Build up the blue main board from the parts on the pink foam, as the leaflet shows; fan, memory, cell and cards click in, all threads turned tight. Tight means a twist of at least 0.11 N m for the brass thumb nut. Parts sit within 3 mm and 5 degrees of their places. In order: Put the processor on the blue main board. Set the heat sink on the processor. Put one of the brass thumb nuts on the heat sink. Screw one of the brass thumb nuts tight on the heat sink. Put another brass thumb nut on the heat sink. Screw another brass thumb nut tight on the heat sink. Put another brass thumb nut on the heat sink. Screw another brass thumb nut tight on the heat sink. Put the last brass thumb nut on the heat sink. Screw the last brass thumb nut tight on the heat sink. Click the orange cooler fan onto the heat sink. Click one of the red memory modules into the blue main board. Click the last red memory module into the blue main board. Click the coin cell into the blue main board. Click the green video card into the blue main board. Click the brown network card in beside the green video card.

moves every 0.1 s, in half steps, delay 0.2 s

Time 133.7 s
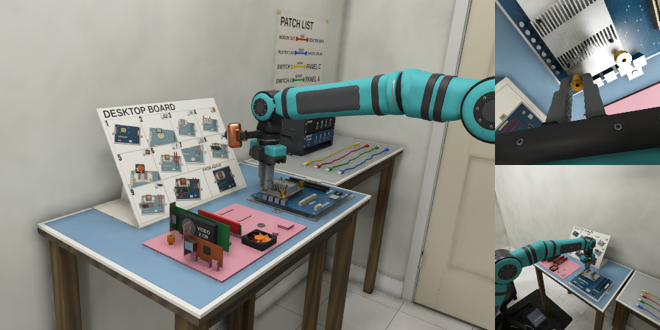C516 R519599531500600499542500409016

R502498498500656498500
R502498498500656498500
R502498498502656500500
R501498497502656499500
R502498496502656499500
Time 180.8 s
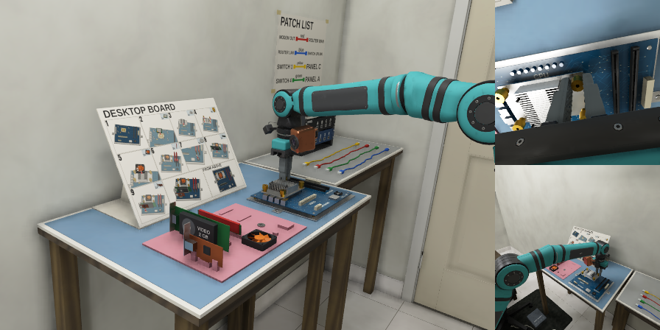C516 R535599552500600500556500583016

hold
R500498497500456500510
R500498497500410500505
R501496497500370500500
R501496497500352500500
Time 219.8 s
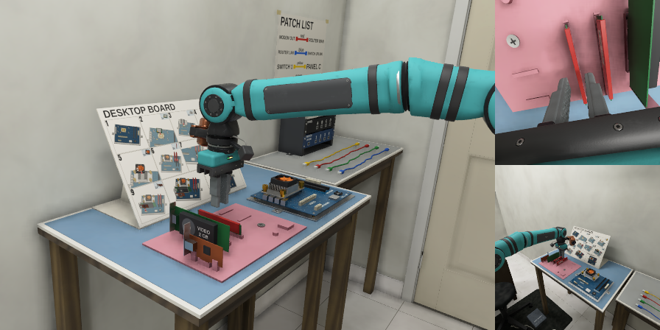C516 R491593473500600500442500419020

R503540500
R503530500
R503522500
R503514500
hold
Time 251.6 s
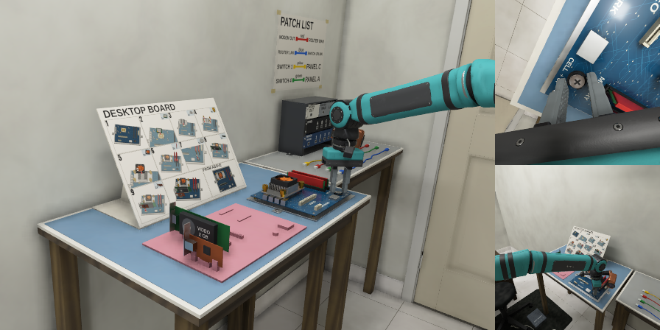C516 R575603543500600500401500484026

hold
hold
hold
R500496498500500500474
hold
hold
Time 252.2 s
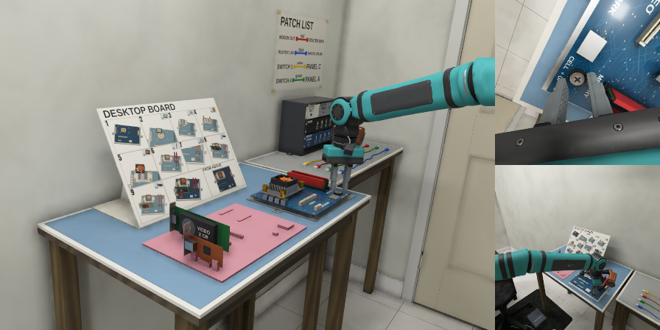C516 R575601543500600500401500484026

hold
hold
R500502498
R500506498
R500512498
R501514496
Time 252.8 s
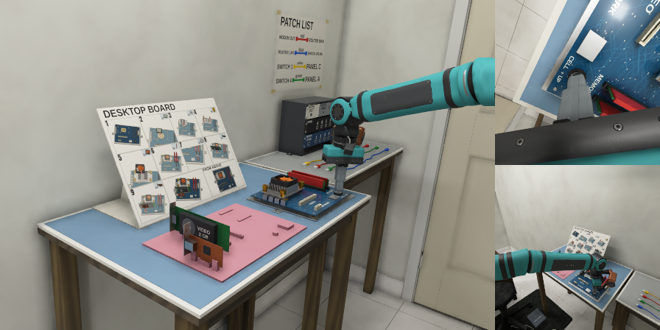C516 R575601543500600500401500484000

R501514496
R501514496
R500514498
R500518498
R500522498
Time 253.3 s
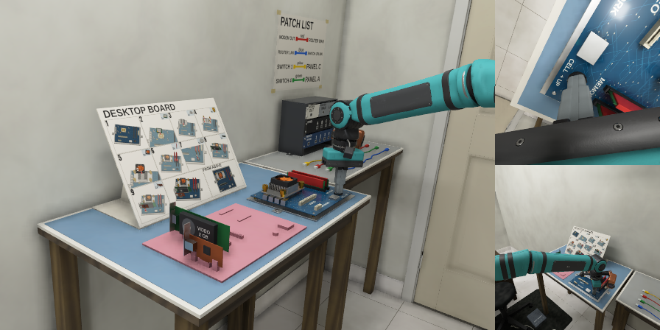C516 R575603543500600500401500484000

R500526498
R500496498
hold
hold
hold
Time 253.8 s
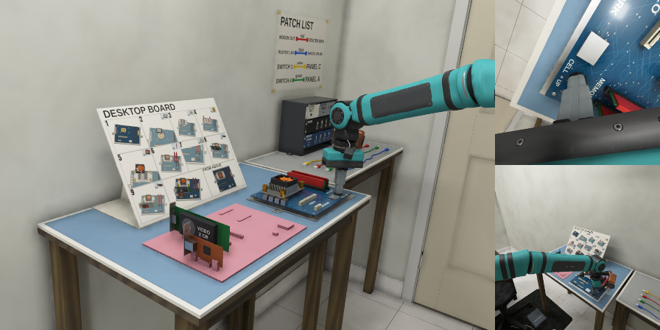C516 R575604543500600500401500483000

hold
hold
R500490498
R500482498
R500482498
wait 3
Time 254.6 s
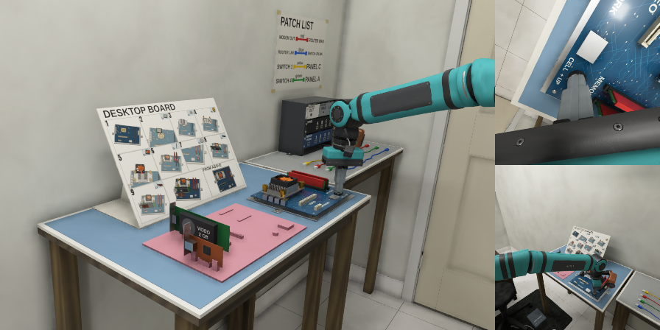C516 R575602543500600500401500484000

hold
R492488488500498498528
R482480478500496498500
R459474458500490500500
R439472439500486500500
R412472414500480500500
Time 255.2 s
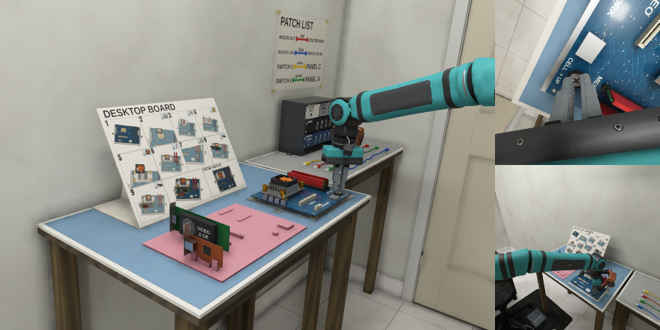C516 R574601542500600500401500483021

R391472395500474500500
R378472382500472500500
R371470375500470500500
R369470373499470502500
R368470371499468502500
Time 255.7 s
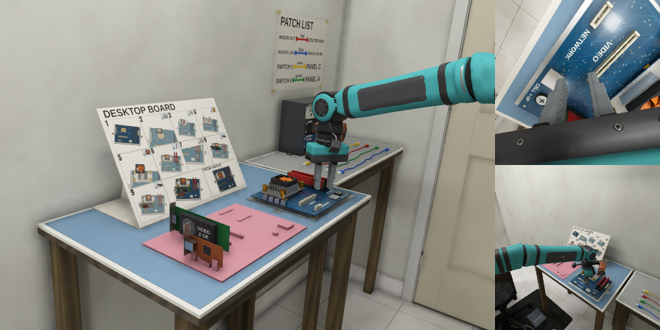C516 R558596527501600500404501470028

R369470371499468502500
R369472371499468502500
R369472372499468502500
R367472373499468502500
R366470373499468502500
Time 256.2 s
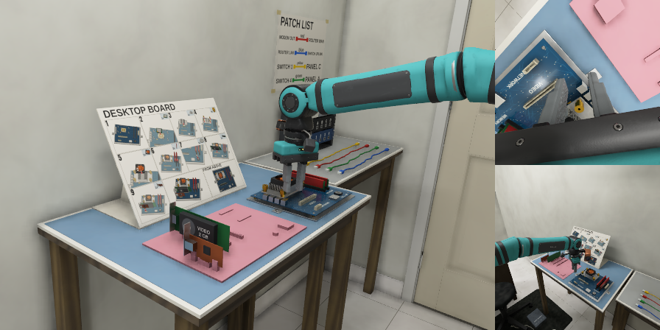C516 R534591504501600500412501452028

R368470373499470502500
R368470372499470502500
R368472373499470502500
R370470374497468500500
R374472377497470500500
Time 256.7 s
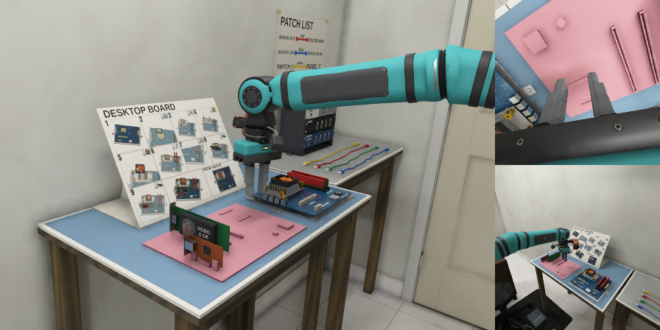C516 R509586480500600501424501435028

R389474390499472501500
R406480407499478501500
R430484430500484500500
R452488451498488501500
R473492473
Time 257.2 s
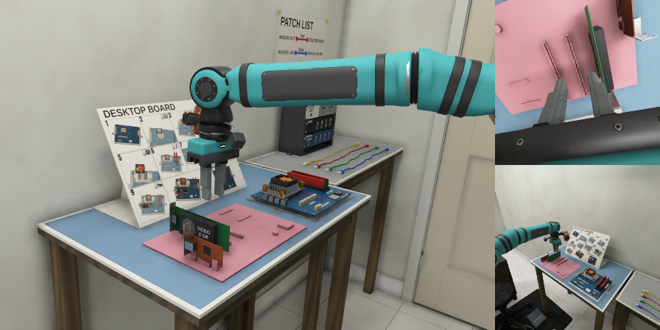C516 R485581457501600500438501421028

hold
hold
hold
R503496501500500500500
hold
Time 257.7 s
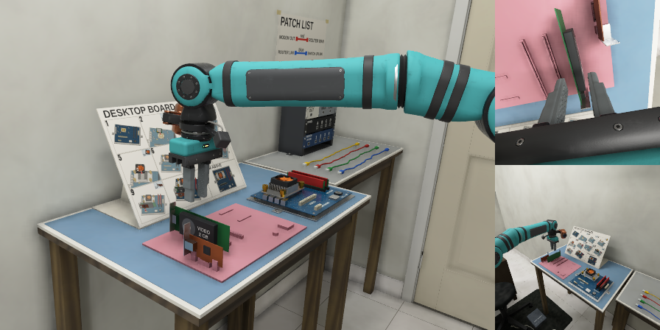C516 R479580452500600500442500419028

R503498501
R503510501
R504524502
R505544504
R505556504
R505560504
R504558502
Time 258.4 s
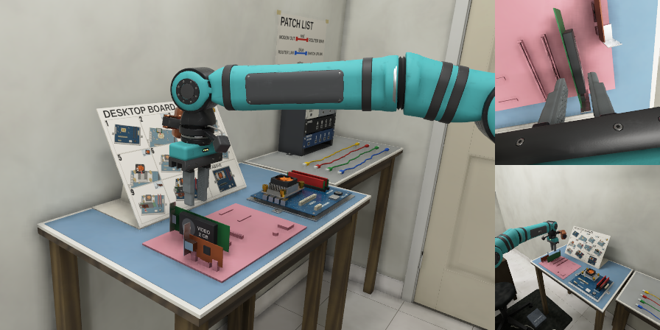C516 R480583452500600500442500419028

R503546501
R503534501
hold
R503508501
hold
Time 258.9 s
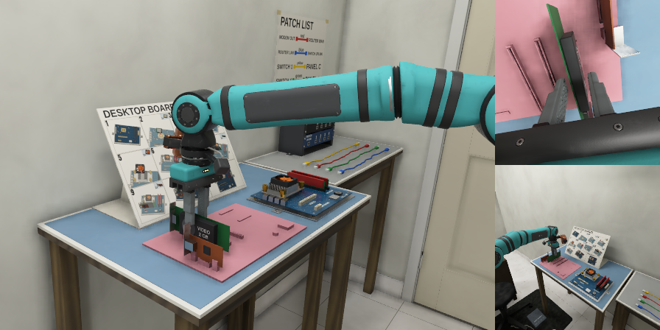C516 R480594453500600500442500419028

hold
hold
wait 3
R505496504
hold
hold
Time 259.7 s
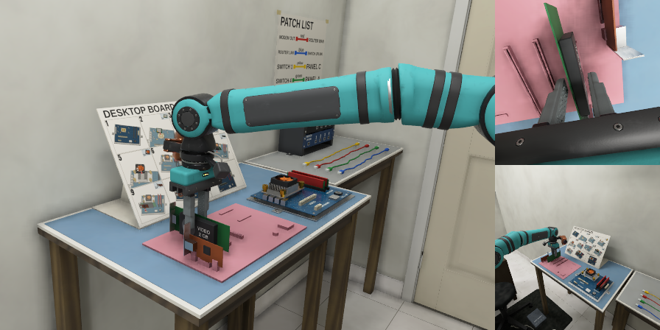C516 R480595453500600500442500419028

hold
hold
R503496501500500500472
hold
hold
hold
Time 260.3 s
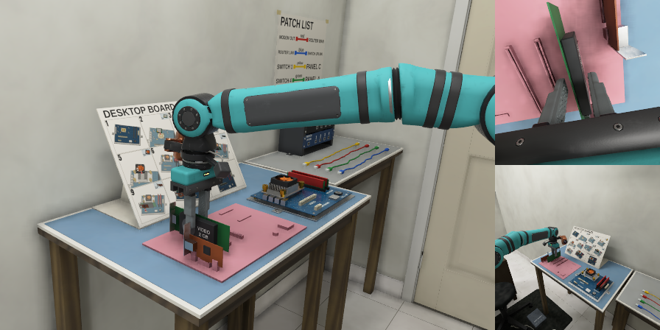C516 R480595453500600500442500419024

R503494501
R503482501
R504464502
R505434504
R511414509501496502500
R533414531501480502500
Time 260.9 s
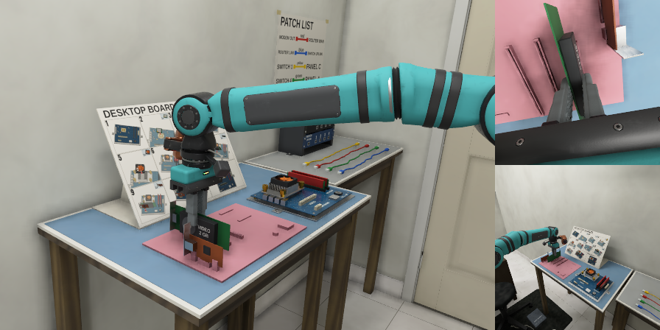C516 R480594453500600500442500419014

R562432559500462500500
R589458584500446500500
R604482600500436500500
R610496604500432500500
R611504608500430500500
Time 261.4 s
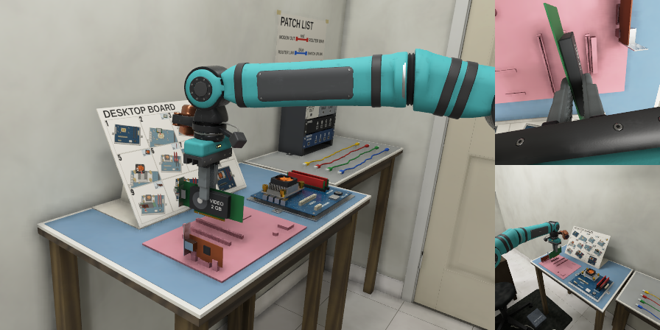C516 R489580462500600500458500409014

R613504607500430500500
R613506609500430500500
R612504608500430500500
R613506607500430500500
R612506607500430500500
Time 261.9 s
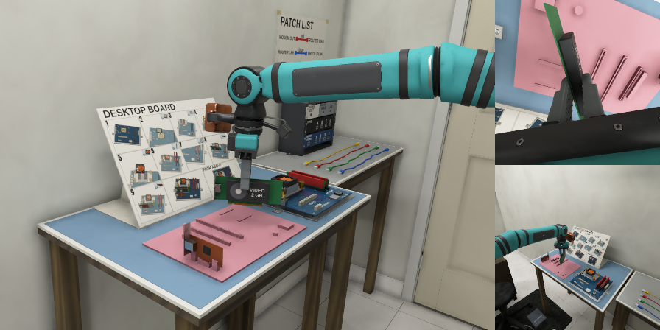C516 R509581482500600500502500400014

R613504606502430500500
R612506607502432500500
R612506606503432499500
R612506605501432498500
R608508603501432498500
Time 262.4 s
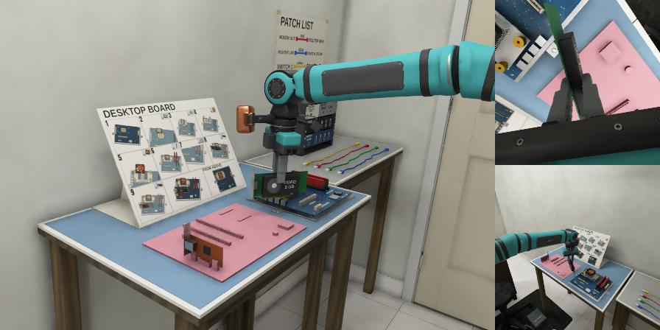C516 R530583502499600500546500411014

R595510591500440500500
R580516576500450500500
R556522551500466500500
R534524531501478499500
R517518514
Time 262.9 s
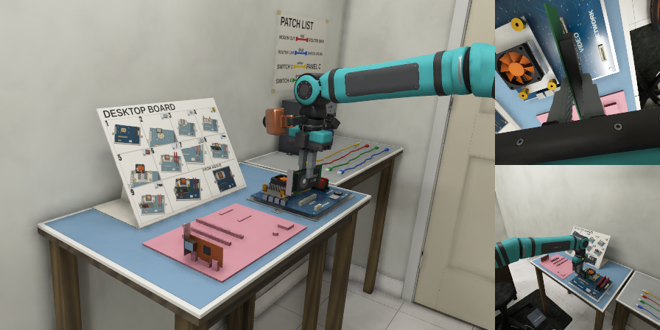C516 R548586520499600500577500436014

hold
R503502500
hold
hold
hold
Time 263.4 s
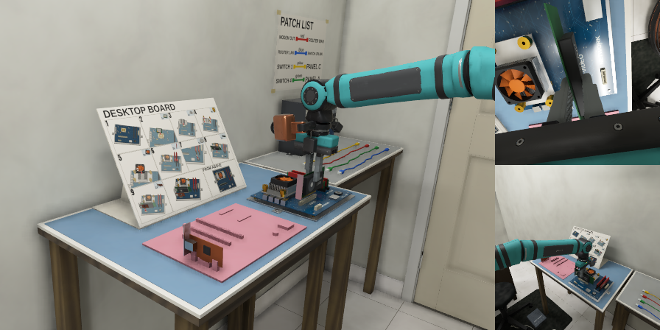C516 R551589523500600500581500442014

hold
hold
hold
R499498496
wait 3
R499500496
R498502494
R498506494
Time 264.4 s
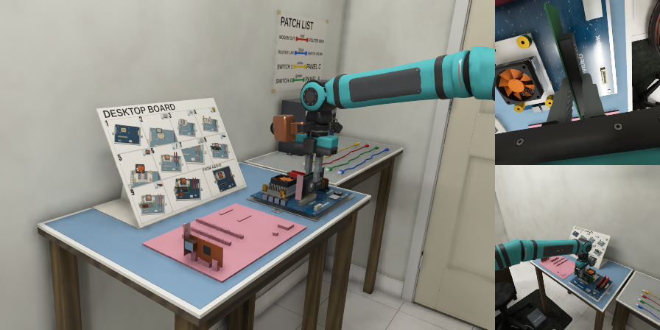C516 R551589523500600500581500442014

R498508494
R499510496
R499510496
R500512497
R500514497
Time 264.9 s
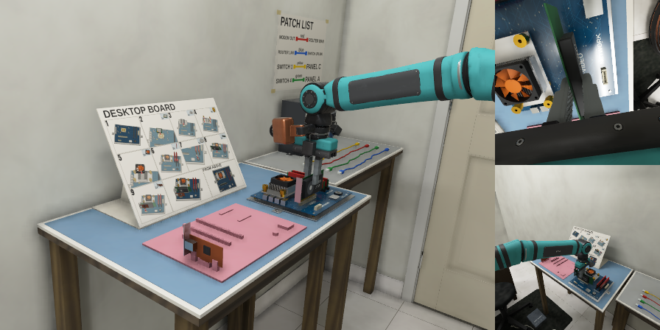C516 R551591522500600500581500442014

R500518497
R499518496
R499514496
R499518496
R499522496
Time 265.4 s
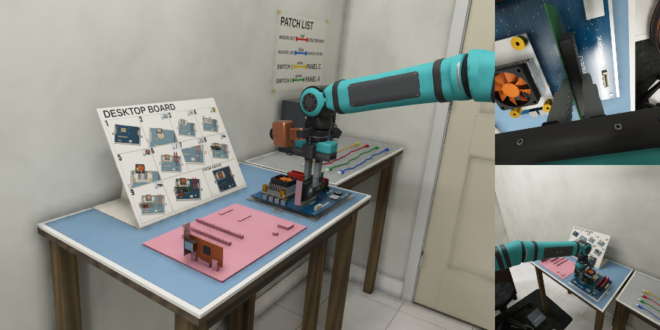C516 R551593522500600501581500442014

R499528496
R499498496
hold
hold
hold
hold
hold
R498494494
R498490494
hold
hold
hold
R501496497500500500500
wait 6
R501496497
hold
hold
hold
hold
R501498497500500500510
hold
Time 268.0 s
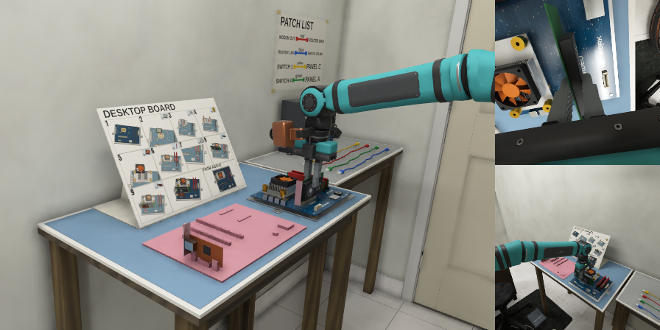C516 R551593523500600501581500442014

R501496497
R501482497
R498462494
R490438482498506501500
R479422466498514501500
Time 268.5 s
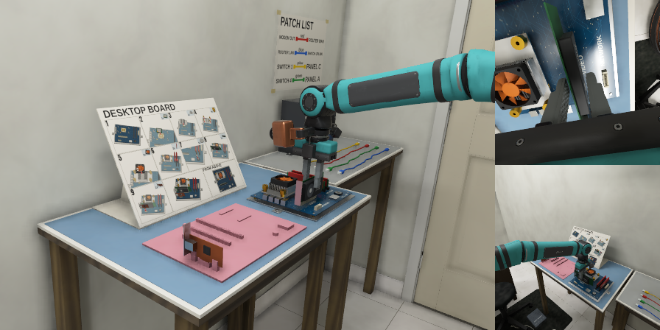C516 R551591522500600500581500442024

R458428437500530500500
R437442408500544500500
R421466384500556500500
R413484371500562500500
R412498366500564500500
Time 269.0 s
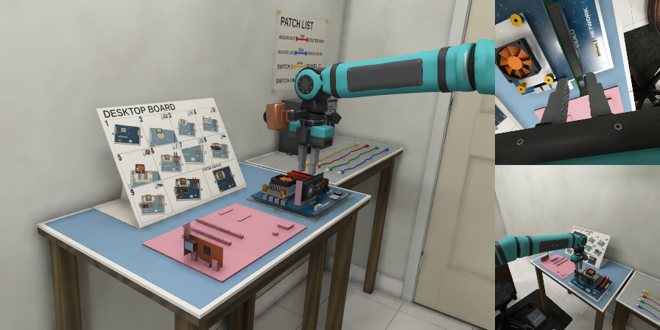C516 R544580513500600500571500430024

R411504366500566500500
R411506365500566500500
R410506366499566502500
R410508365499566502500
R409508364499566502500
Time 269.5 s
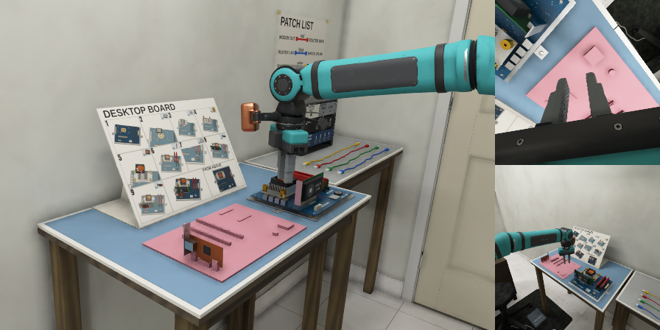C516 R527580489501600500536500407024

R410508365499566502500
R410506364500566500500
R411506366500566500500
R410506366500566500500
R409506367500564502500
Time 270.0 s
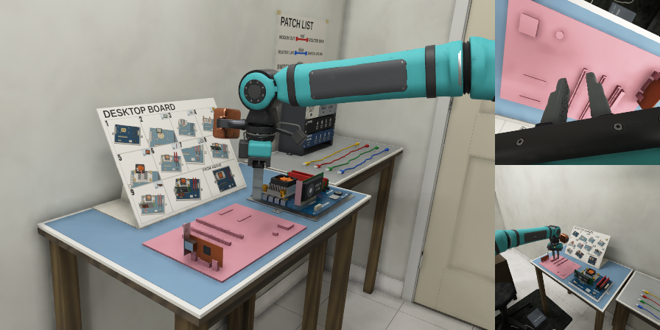C516 R510582463500600500494500400024

R412506370498562502500
R423504383499556502500
R436504400498550501500
R452504425498538501500
R467500447498526501500
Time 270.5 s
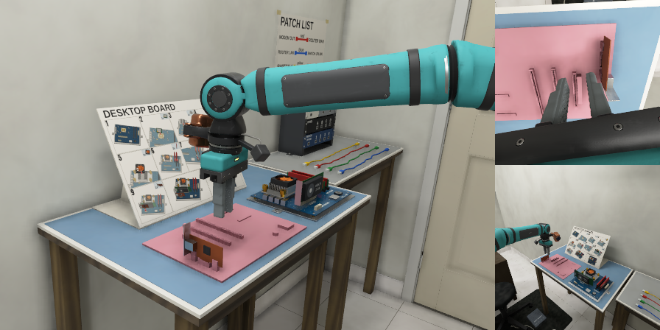C516 R492584438500600500452500412024

R481500469500516500500
hold
hold
hold
hold
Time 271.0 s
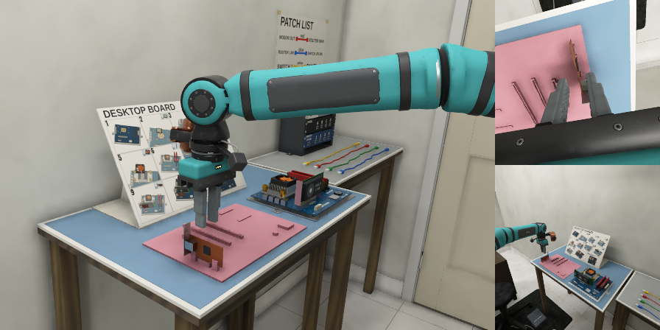C516 R488584431500600500442501419024

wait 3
R504496502
hold
hold
R504496502
hold
hold
R503510500498500501493
R503524500
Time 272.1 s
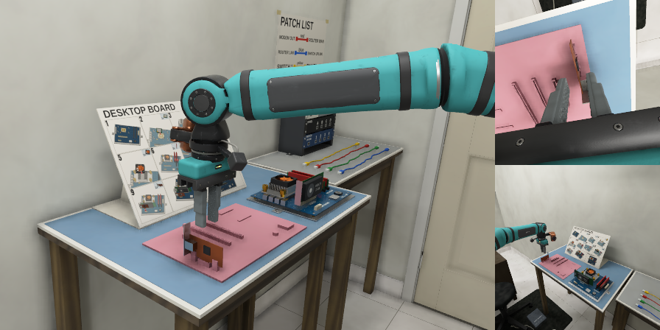C516 R488584431500600500442500419024

R504544502
R504556502
R504560502
R503556501
R503546501
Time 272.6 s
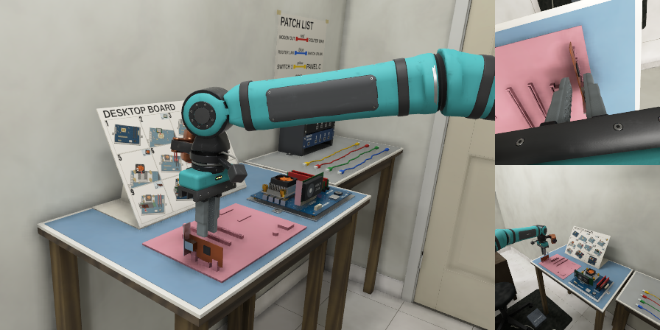C516 R488591431500600500442500419017

R503532501
R503518501
hold
R503502501
hold
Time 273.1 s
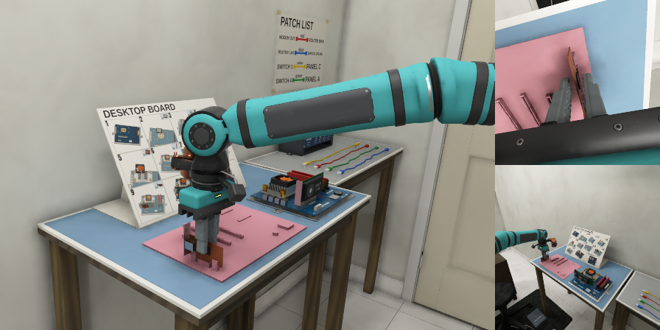C516 R488599431500600500442500419017

hold
hold
R503496501500500500483
hold
hold
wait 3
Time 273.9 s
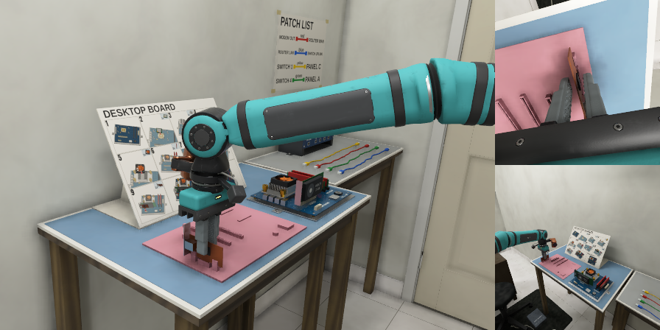C516 R488599431500600500442500419005

R503494501
R503482501
R503464501
R504434502501498502500
R511412509501494502500
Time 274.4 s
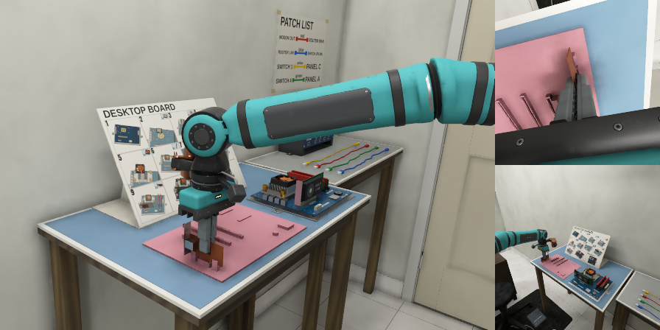C516 R488597431500600500442500419002

R536414538500478500500
R563432571500460500500
R587462600500444500500
R599482618500436500500
R606494623500432500500
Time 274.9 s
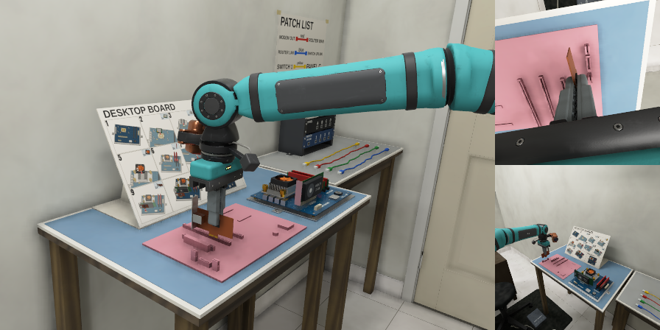C516 R495585439500600500455500410002

R608500625500430500500
R608502624502430499500
R609504625502430500500
R610502625502430500500
R609504624500430500500
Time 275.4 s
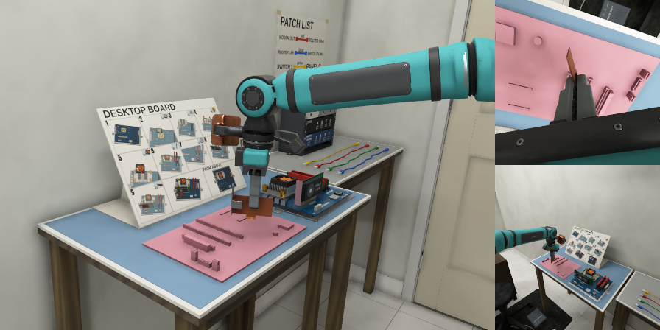C516 R512584460500600500494500400002

R609502624500430500500
R610504623500430500500
R609504624502430500500
R608504623502430501500
R606504623503430499500
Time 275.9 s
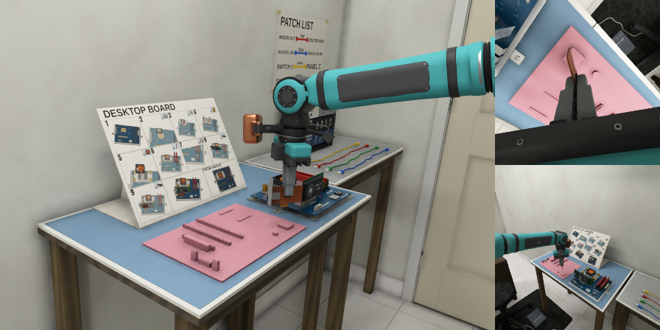C516 R534586486500600499543500410002

R603504620501432498500
R592516604501440498500
R573526584501452498500
R550534555500468500500
R528534531
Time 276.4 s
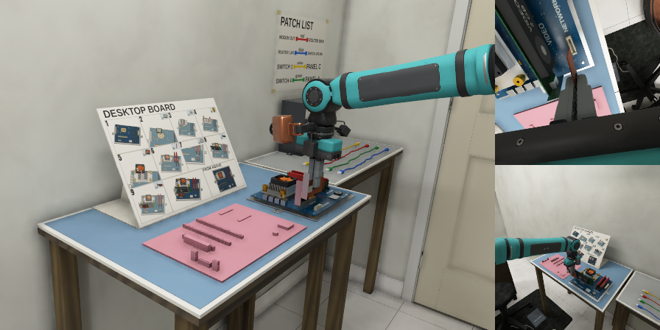C516 R551588506500600500574500433002

R513524513500492500500
R507512505
hold
hold
hold
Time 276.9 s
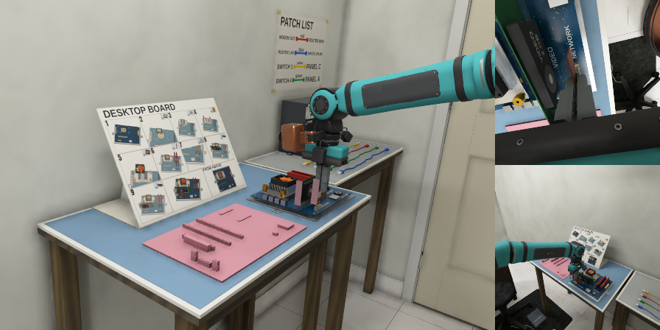C516 R556593512500600500581500442002

R500498497
hold
hold
R499498496
R498498494
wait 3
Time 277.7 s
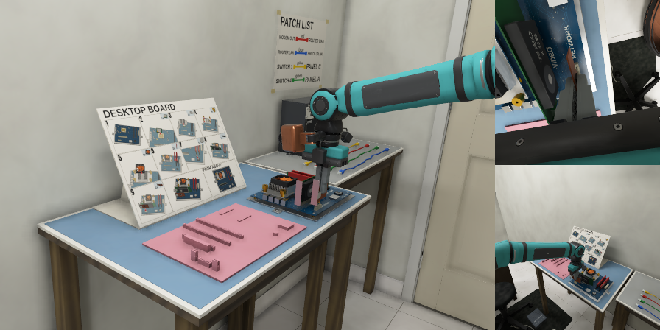C516 R556593511500600500581500442002

hold
R502498499
R502500499
R502504499
R502504499
R502506499
R502508499
R502510499
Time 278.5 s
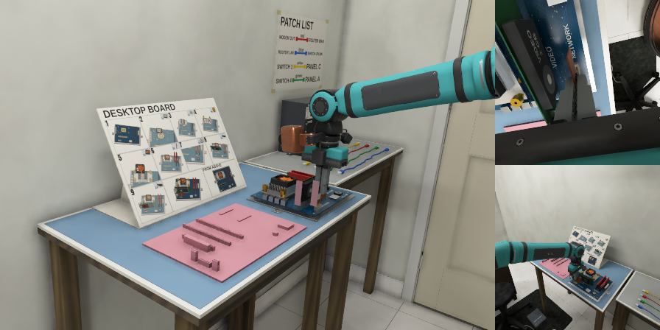C516 R556594511500600500581500442002

R502512499
R502514499
R500514497
R500514497
R500516497
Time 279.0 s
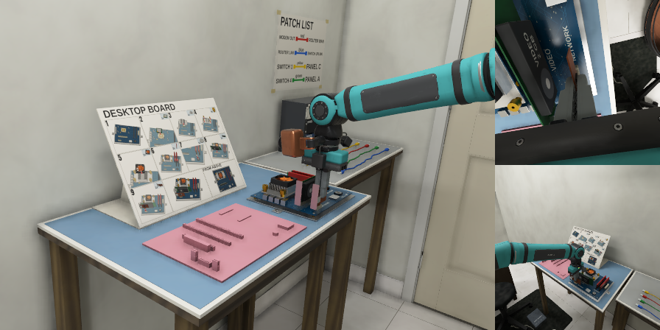C516 R556596511500600500581500442002

R500520497
R500524497
R502498499500500500500
R500498497
hold
hold
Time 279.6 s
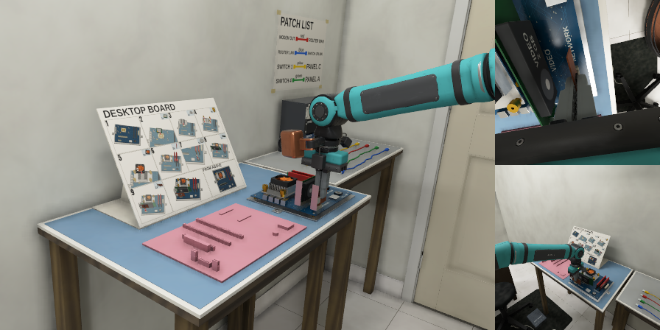C516 R556597511500600500581500442002

hold
hold
R500494497
R500492497
hold
hold
R500496497
hold
hold
hold
R500496497500500500512
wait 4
R502498499
hold
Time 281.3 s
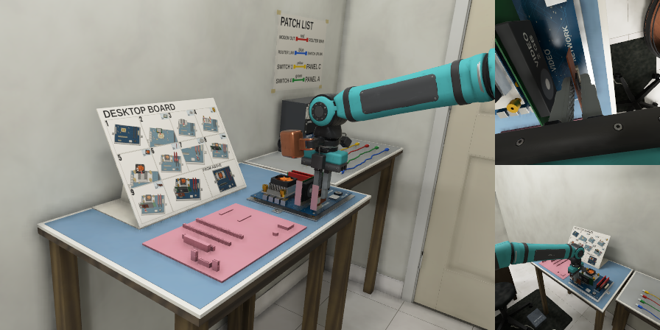C516 R556596511500600500581500442014

R502490499
R500476497
R500456497
R500440497
R502426499
R502416499
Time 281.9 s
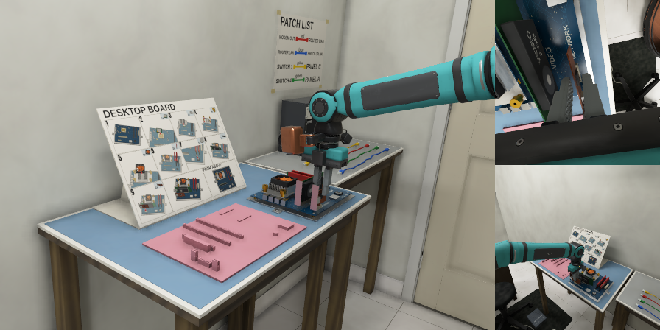C516 R556593511500600500581500442014

R502414499
R500420497
R500442497
hold
hold
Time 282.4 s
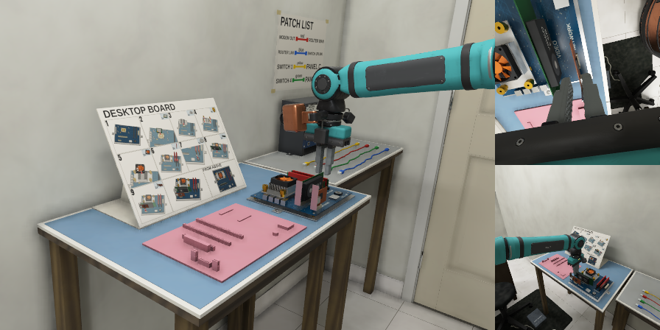C516 R556579511500600500581500442014

hold
hold
R502496499
hold
hold
R503496500
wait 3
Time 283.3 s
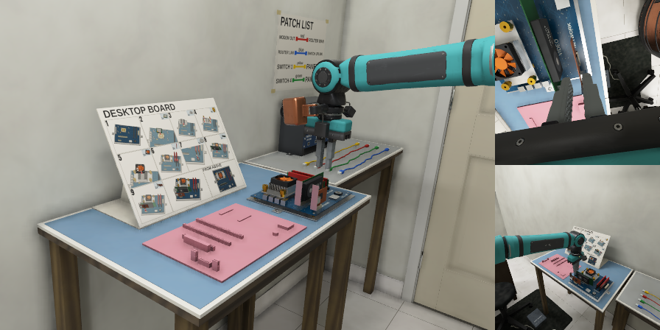C516 R556576511500600500581500442014

hold
R504492499501510502540
R507486503501522502540
R513478505501544502540
R516470508500564500540
R523460512500586500540
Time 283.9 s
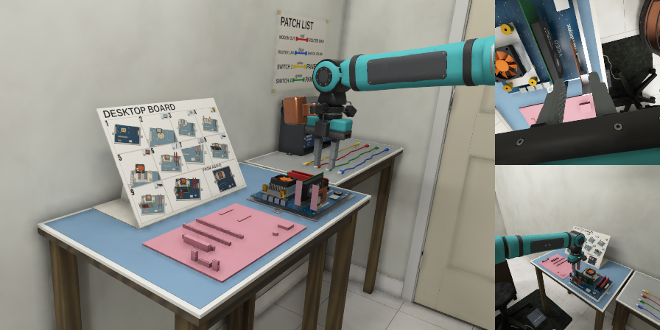C516 R556575512500600500579500439042

R527452515500606500528
R532446517500618500500
R534442517500624500500
R534442517500624500500
R532444516500622500500
